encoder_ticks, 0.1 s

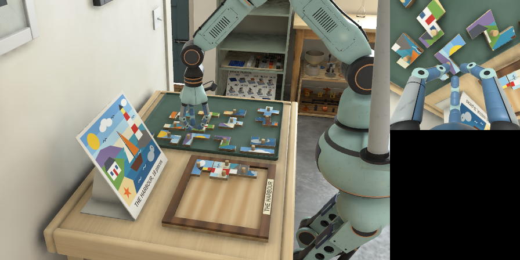R joints -15 32 99 -2 42 -105, 485 139 74, 0 1 -100, -53 85 1, 22, tips 0 -19 147, 16 9 147, -17 10 147. Torso joints 291. Base. Camera 8 1284 729, 33 -81 -48, -93 -38 -1
1873,2412,3176,2023,2530,851,22,0,-19,147,16,9,147,-17,10,147,291,0,0,2048

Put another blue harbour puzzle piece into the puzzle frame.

1921,2466,3066,2025,2585,829,22,0,-19,147,16,9,147,-16,9,147,291,0,0,2048
